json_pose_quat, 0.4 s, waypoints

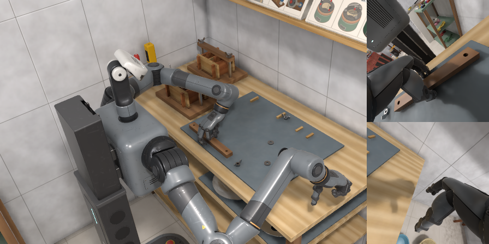R 465 -522 120, 0 0 -100, 98 -20 0, 90, tips 16 -8 123, 28 97 126, 6 101 125, -13 41 67. L 411 68 27, -1 -1 -100, 100 0 -1, 45, tips 16 -15 123, 26 -77 124, 6 -78 124, -13 -40 67. Base. Camera -337 -1099 1163, 38 70 -60, 83 -55 -12
{"right": {"position": [0.465, -0.522, 0.120], "rotation": [0.000, 0.776, 0.631, -0.001], "gripper": 0.090, "thumb": [0.016, -0.008, 0.123], "index": [0.028, 0.097, 0.126], "middle": [0.006, 0.101, 0.125], "ring": [-0.013, 0.041, 0.067]}, "left": {"position": [0.411, 0.068, 0.027], "rotation": [0.002, 0.707, 0.707, -0.007], "gripper": 0.045, "thumb": [0.016, -0.015, 0.123], "index": [0.026, -0.077, 0.124], "middle": [0.006, -0.078, 0.124], "ring": [-0.013, -0.040, 0.067]}, "base": [0.000, 0.000, 0.000]}

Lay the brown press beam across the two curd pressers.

{"right": {"gripper": 0.091, "index": [0.029, 0.101, 0.125], "ring": [-0.013, 0.040, 0.066]}, "left": {"gripper": 0.032, "thumb": [0.016, -0.023, 0.123], "index": [0.026, -0.070, 0.124], "middle": [0.006, -0.071, 0.124]}}
